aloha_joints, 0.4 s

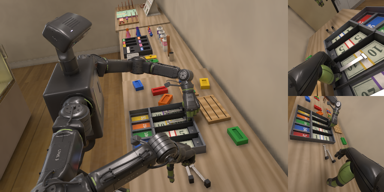R joints 82 97 -79 121 110 -59 -31, 349 -343 184, 1 0 -100, 63 78 0, 77, tips 15 1 124, 24 92 126, 6 93 125, -10 41 66, -22 39 59. L joints 64 33 -72 78 98 -67 -55, 497 96 35, -3 2 -100, 0 100 2, 5, tips 16 -30 125, 16 -56 124, 7 -45 62, -10 -43 56, -22 -41 51. Torso joints 453. Base. Camera 249 -911 847, 3 85 -53, 99 -12 -12
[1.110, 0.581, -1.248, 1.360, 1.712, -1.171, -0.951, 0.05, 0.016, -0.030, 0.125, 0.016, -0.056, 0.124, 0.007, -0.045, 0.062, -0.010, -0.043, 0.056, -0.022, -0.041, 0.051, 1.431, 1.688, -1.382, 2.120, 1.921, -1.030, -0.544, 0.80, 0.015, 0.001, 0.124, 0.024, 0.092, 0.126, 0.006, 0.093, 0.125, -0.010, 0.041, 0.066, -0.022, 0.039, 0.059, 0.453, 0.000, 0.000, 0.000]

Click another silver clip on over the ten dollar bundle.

[1.106, 0.588, -1.249, 1.370, 1.708, -1.181, -0.942, 0.00, 0.020, -0.068, 0.108, 0.023, -0.026, 0.107, 0.007, -0.044, 0.063, -0.010, -0.043, 0.056, -0.021, -0.041, 0.051, 1.432, 1.686, -1.380, 2.120, 1.921, -1.033, -0.541, 0.80, 0.015, 0.001, 0.124, 0.024, 0.092, 0.126, 0.006, 0.093, 0.125, -0.010, 0.041, 0.066, -0.021, 0.039, 0.059, 0.453, 0.000, 0.000, 0.000]
